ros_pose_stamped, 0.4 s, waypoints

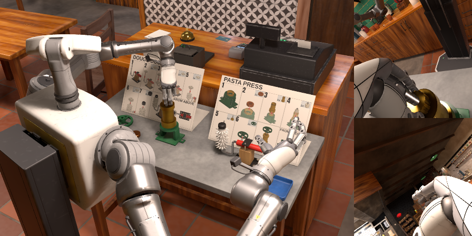R 454 -437 446, 79 62 2, 55 -72 43, 104, tips 9 -10 133, 25 112 135, 7 113 135, -11 113 131. L 639 216 208, 1 -2 -100, 68 73 -1, 30, tips 15 -27 134, 24 -76 136, 6 -70 135, -11 -47 60. Base. Camera -427 -936 1174, 57 59 -56, 69 -72 -6
right_pose: {position: {x: 0.4537, y: -0.4375, z: 0.4463}, orientation: {x: -0.596, y: -0.369, z: -0.709, w: 0.078}}
right_gripper: {position: 0.1037}
right_thumb: {thumb_x: 0.0088, thumb_y: -0.0100, thumb_z: 0.1331}
right_index: {index_x: 0.0249, index_y: 0.1123, index_z: 0.1349}
right_middle: {middle_x: 0.0065, middle_y: 0.1127, middle_z: 0.1353}
right_ring: {ring_x: -0.0114, ring_y: 0.1131, ring_z: 0.1313}
left_pose: {position: {x: 0.6392, y: 0.2165, z: 0.2079}, orientation: {x: 0.364, y: 0.931, z: -0.007, w: 0.009}}
left_gripper: {position: 0.0298}
left_thumb: {thumb_x: 0.0147, thumb_y: -0.0270, thumb_z: 0.1338}
left_index: {index_x: 0.0242, index_y: -0.0755, index_z: 0.1357}
left_middle: {middle_x: 0.0056, middle_y: -0.0704, middle_z: 0.1347}
left_ring: {ring_x: -0.0108, ring_y: -0.0466, ring_z: 0.0604}
base: {forward: 0.0000, left: 0.0000, turn_left: 0.000}

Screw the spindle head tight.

right_pose: {position: {x: 0.4519, y: -0.4360, z: 0.4474}, orientation: {x: -0.595, y: -0.370, z: -0.710, w: 0.077}}
right_index: {index_x: 0.0249, index_y: 0.1122, index_z: 0.1349}
right_ring: {ring_x: -0.0114, ring_y: 0.1130, ring_z: 0.1314}
left_pose: {position: {x: 0.6357, y: 0.2195, z: 0.2087}, orientation: {x: 0.572, y: 0.820, z: -0.002, w: 0.003}}
left_gripper: {position: 0.0130}
left_thumb: {thumb_x: 0.0176, thumb_y: -0.0584, thumb_z: 0.1230}
left_index: {index_x: 0.0233, index_y: -0.0546, index_z: 0.1297}
left_middle: {middle_x: 0.0066, middle_y: -0.0607, middle_z: 0.1305}
left_ring: {ring_x: -0.0108, ring_y: -0.0467, ring_z: 0.0604}
base: {forward: -0.0001, left: 0.0001, turn_left: 0.000}
